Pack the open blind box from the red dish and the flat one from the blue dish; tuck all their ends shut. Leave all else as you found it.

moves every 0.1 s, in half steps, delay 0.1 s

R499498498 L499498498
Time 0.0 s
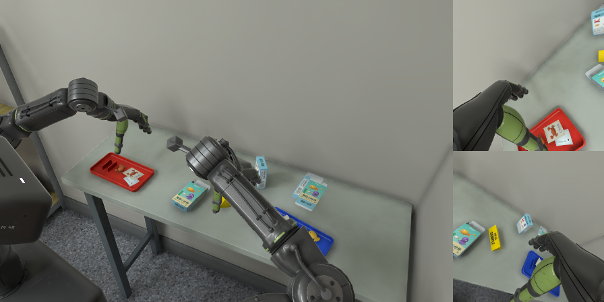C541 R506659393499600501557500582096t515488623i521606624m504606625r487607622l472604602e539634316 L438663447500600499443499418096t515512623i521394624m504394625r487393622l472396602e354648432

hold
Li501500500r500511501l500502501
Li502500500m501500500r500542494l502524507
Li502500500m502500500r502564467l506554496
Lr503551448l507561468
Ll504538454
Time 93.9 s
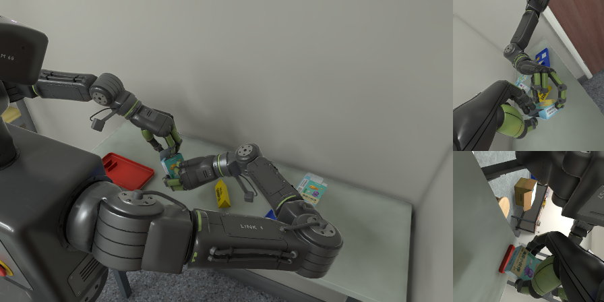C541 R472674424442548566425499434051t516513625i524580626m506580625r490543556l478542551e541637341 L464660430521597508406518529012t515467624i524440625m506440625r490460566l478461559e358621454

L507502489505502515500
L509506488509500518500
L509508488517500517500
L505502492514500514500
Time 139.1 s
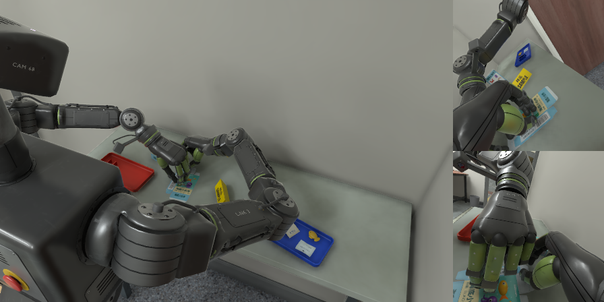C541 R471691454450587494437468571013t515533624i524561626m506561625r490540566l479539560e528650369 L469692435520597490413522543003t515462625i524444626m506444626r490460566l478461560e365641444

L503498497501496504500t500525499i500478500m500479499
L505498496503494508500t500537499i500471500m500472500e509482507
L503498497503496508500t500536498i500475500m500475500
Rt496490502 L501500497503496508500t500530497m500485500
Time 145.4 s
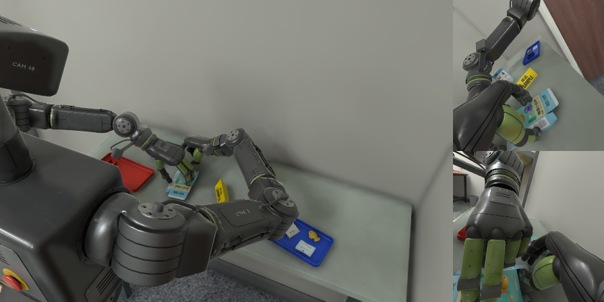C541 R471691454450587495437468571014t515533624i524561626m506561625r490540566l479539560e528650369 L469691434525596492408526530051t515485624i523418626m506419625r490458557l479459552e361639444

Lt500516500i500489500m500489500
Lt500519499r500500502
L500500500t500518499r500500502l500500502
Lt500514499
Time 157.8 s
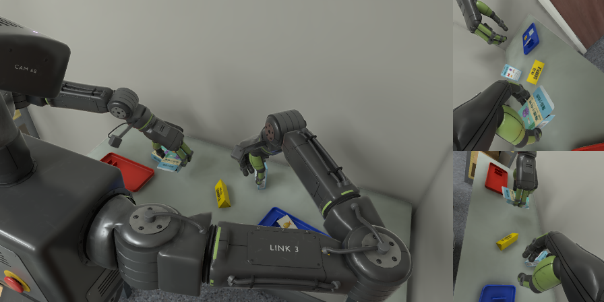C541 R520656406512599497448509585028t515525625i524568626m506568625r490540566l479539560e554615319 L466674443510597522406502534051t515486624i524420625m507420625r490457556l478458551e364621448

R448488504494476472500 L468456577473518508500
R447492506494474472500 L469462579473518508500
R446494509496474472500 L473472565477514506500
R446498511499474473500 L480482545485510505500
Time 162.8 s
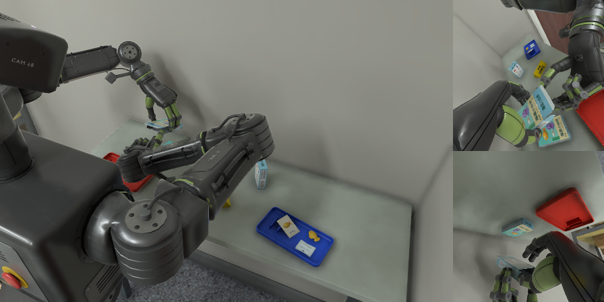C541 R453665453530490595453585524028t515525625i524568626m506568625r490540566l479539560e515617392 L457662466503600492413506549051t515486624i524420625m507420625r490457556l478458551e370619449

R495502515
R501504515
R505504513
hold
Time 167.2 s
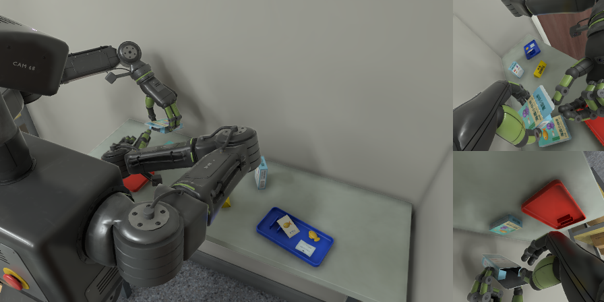C541 R445664454530490595453585524012t515533624i524560625m506560625r490540566l478539559e510627394 L457662466503600492413506549051t515486624i524420625m507420625r490457556l478458551e370619449

R510444462503498501500
R512426464
R512432485
R509444507
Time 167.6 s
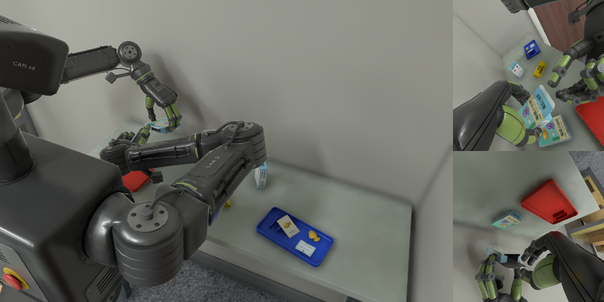C541 R446655449528489595452584524012t515533624i524560625m506560626r490540566l478539559e514622393 L457662466503600492413506549051t516486624i523419626m506420625r490457556l478458551e370619449

R511456519
R513472523e513474495 Lt500483497i500508499
R514492522
R512508515
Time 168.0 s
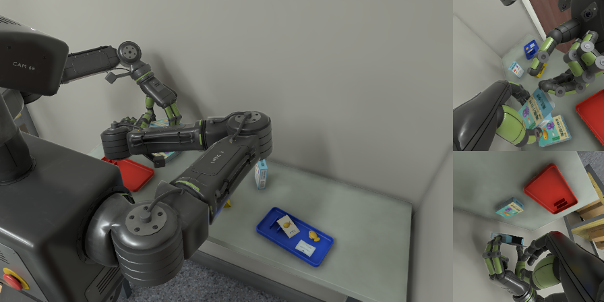C541 R448646452529489595452584524012t515533624i524560625m506560626r490540566l478539559e516615392 L457663466503600492413506549051t516486624i524419626m506420625r490457556l478458551e370619449

R505522502
R501532497
R501534497
R501532497
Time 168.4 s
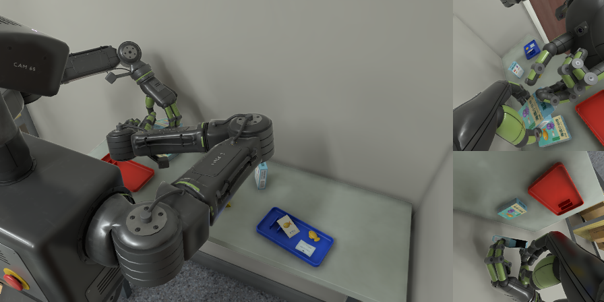C541 R450650455529489595452584524012t515533624i524560625m506560626r490540566l478539559e517618392 L457662466503600492413506549051t516486624i524420625m507420625r490457556l478458551e370619449

R501532497
R501530497
R501528496
R501522497504496499500
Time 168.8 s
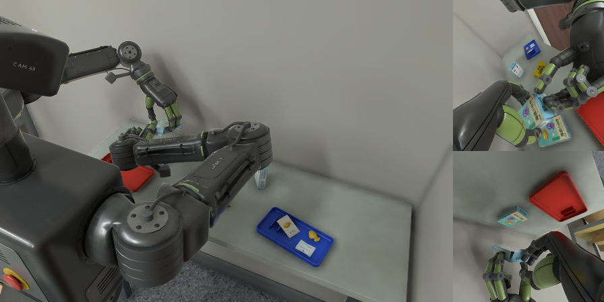C541 R450658455529489595452584524012t515533624i524560625m506560626r490540566l478539559e516623391 L457662466503600492413506549051t516486624i524420625m507420625r490457556l478458551e370619449

R504520501511488494500
R508516504514492493500
R506512504512504493500
R502510506514510493500
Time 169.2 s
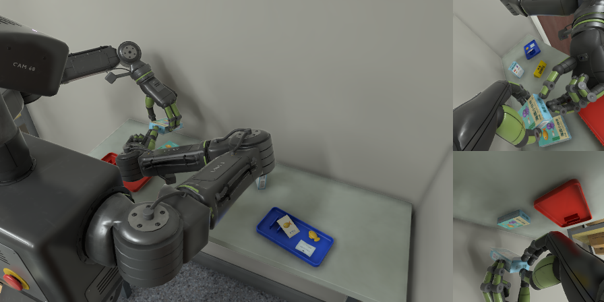C541 R450662455524482595454584527012t515533624i524560625m506560626r490540566l478539559e517626390 L457662466503600492413506549051t516486624i524420625m507420625r490457556l478458551e370619449

R503510509522504490500
R505506509522502490500
R505502502514506493500i500501500m501503501
R500500494
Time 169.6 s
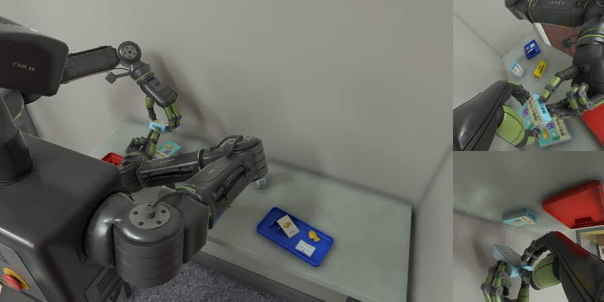C541 R451664457526468591460582541011t515533624i524560625m506558625r490540566l478539559e514632391 L457662466503600492413507549051t513486624i524420625m506420625r490457556l478458551e370619449

R498500488498498501500m501503501
R494498483494492502500
R493492481492492503500
R495488481494490502500m499499500e514478497
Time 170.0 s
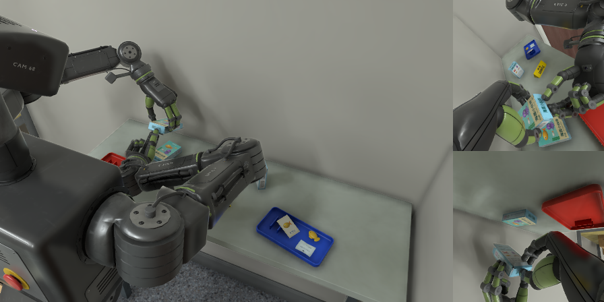C541 R450665455525467591461582541013t515533624i524561625m507561626r490540566l478539559e513632391 L457662466503600492413506550051t515486624i524420625m507420625r490457556l478458551e370619449

R497484486497486499500
R500486494499488498500
R504492501
R506496504500498500500
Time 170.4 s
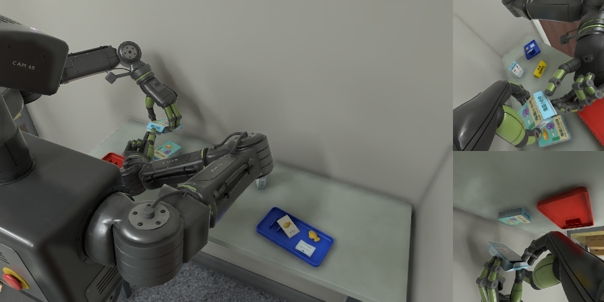C541 R449662453517470594457584535013t515533624i524561625m506560626r490540566l478539559e517628390 L457662466503600492413506549051t515486624i524420625m507420625r490457556l478458551e370619449

R505498507
R504496505
R503492503i500499500
R503490501m501500500
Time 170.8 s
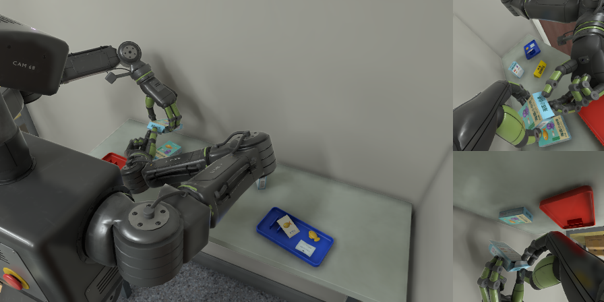C541 R450662454516470594457584534013t515533624i524561625m506560626r490540566l478539559e518627390 L457662466503600492413506549051t515486624i524420625m507420625r490457556l478458551e370619449

R503490501 Lt503483498i499507500
R503488501495506504500
R501488502488516509500
R498490501484520510500
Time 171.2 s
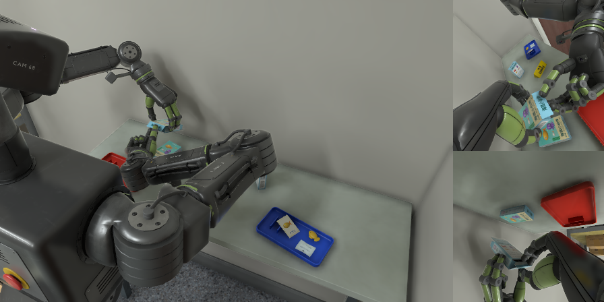C541 R450660455518472594457584534012t515533624i524560625m507560625r490540566l478539559e518626390 L457662466503600492413506549051t516486624i524419626m507420626r490457556l478458551e370619449

R496494499484518510500m500500499
R497496499486516509500
R497498497486514509500m499500500
R499498496490510508500
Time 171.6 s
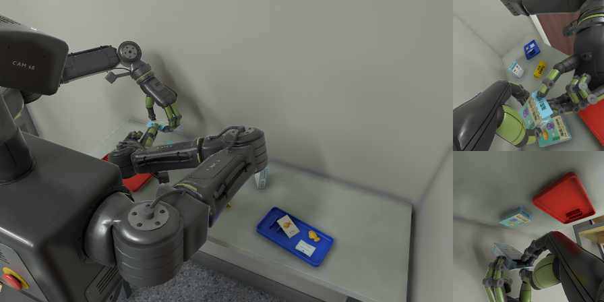C541 R450660455533485593455584530012t515533624i524560625m507560625r490540566l478539559e514626392 L457662466503600492413506550051t516486624i524419626m507420626r490457556l478458551e371619449

R501500496495502504500
hold
R501500497 Lt500483497
R501500497500500500500
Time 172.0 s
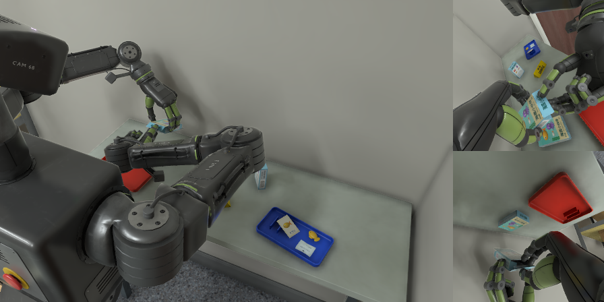C541 R450660455536491593453584527012t515533624i524560625m506560625r490540566l478539559e513626393 L457662466503600492413506549051t517486624i524419626m507420625r490457556l478458551e370619449

hold
hold
hold
R500496494498498501500
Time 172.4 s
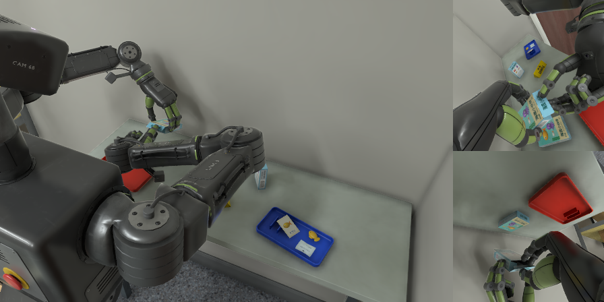C541 R450661455536491593453584527012t515533624i524560625m506560625r490540566l478539559e513626393 L457662466503600492413506549051t517486624i524419626m507420625r490457556l478458551e370619449

R499496492496494501500
R501498497495492504500 Lt499483498
R504502501495492504500
R504502501497496503500
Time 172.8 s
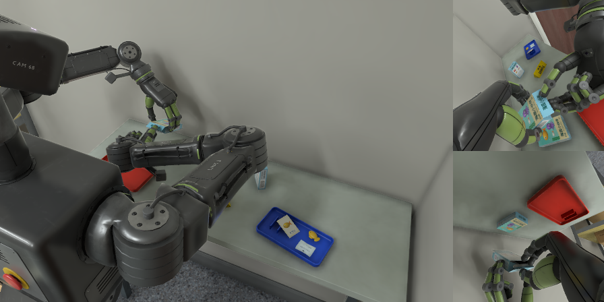C541 R450661455533494594451584523012t515533624i524560625m506560625r490540566l478539559e515625392 L457662466503600492413506549051t516486624i524419626m507420625r490457556l478458551e370619449

hold
hold
hold
R498496494505506496500
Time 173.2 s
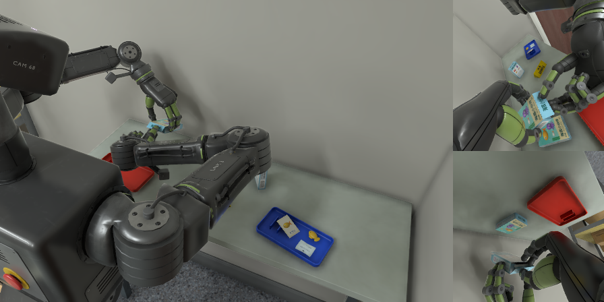C541 R450661455531495595450584521012t515533624i524560625m506560625r490540566l478539559e516625391 L457662466503600492413506549051t515486624i524419626m507420625r490457556l478458551e370619449

R495496493507510495500
R499500496502502499500
R504502501495492504500
R507500502495492504500
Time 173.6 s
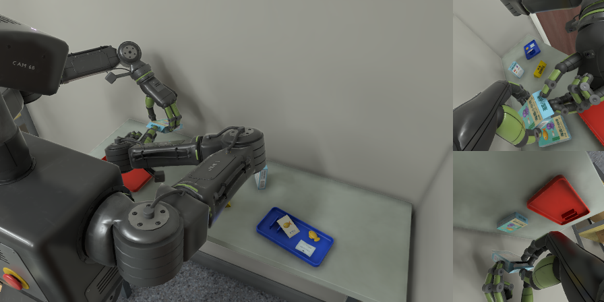C541 R449661455534493594452584524012t515533624i524560625m506560625r490540566l478539559e514626392 L457662466503600492413506549051t515486624i524419626m507420625r490457556l478458551e370619449

hold
hold
hold
hold
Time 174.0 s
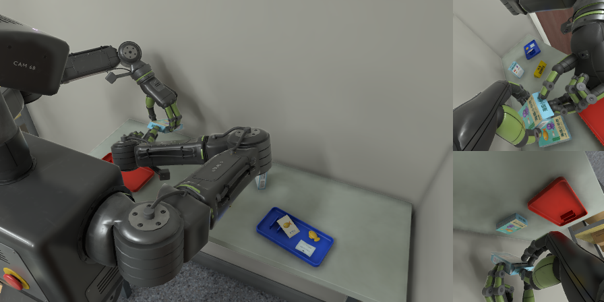C541 R450662455531496595449584521012t515533624i524560625m506560625r490540566l478539559e516625391 L457662466503600492413506549051t515486624i524419626m507420625r490457556l478458551e370619449

Rm501500500
hold
R503500501498498501500
R505502502498496501500
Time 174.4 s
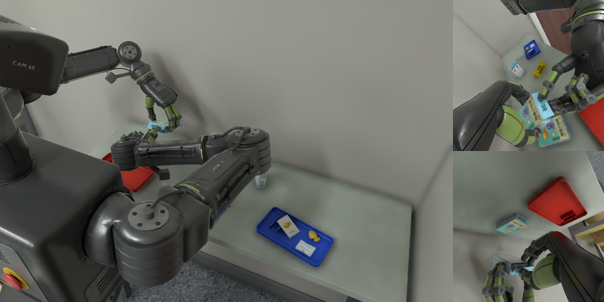C541 R450662455531495595450584521012t515533624i524560625m507560625r490540566l478539559e516625391 L457662466503600492413506549051t515486624i524419626m507420625r490457556l478458551e370619449

R505500502499496503500
R504500501497496503500
R502500499497494503500m499500500
R502500499499494503500
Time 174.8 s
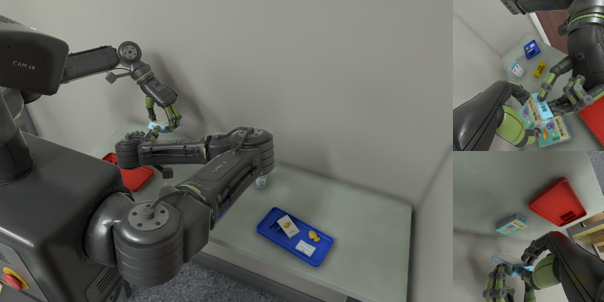C541 R451662456528498596448584517012t515533624i524560625m507561625r490540566l478539559e518625390 L457662466503600492413506549051t515486624i524419626m507420625r490457556l478458551e370619449

R502500499498494501500
R503502497504490499500
R503506497513484495500 Lt502483497i500507499m499510497
R503508497517484494500
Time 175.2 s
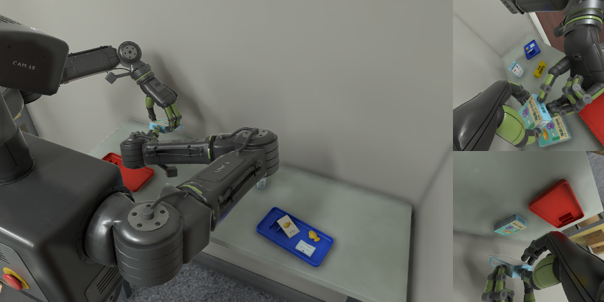C541 R451663456523498597446583514012t515533624i524560625m506561625r490540566l478539559e520625388 L457662466503600492413506549051t515486624i524420626m507420625r490457556l478458551e370619449

R500508500515490495500t500501500
R497506503509496495500
R493504505
R493504505t501502500
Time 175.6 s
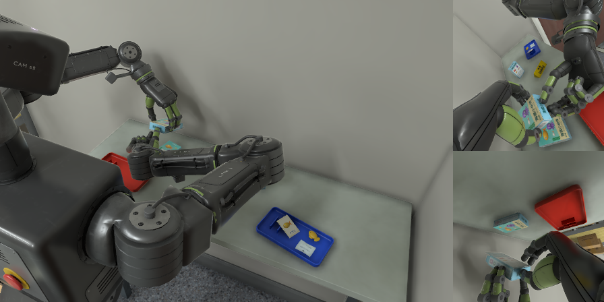C541 R450664457515487598449584519013t514532625i524560625m506561625r490540566l478539559e522628386 L457663466503600492413506549051t515487624i524420625m506421625r490457556l478458551e370619449

R495502504
R496500506
Rt503503499
R499496496502504499500
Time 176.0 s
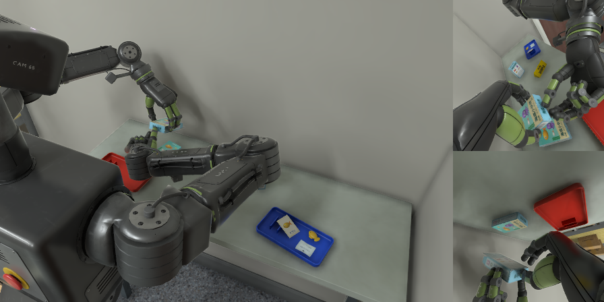C541 R449665458514487598449584519013t513532625i524560625m506561625r490540566l478539559e520629387 L457663466503600492413506549051t514487624i524420625m506421625r490457556l478458551e370619449

R496492484506512498500
R491492476511516494500t503502500e470512517
R488492472514518493500t501500500
R492494477512516493500t499499500
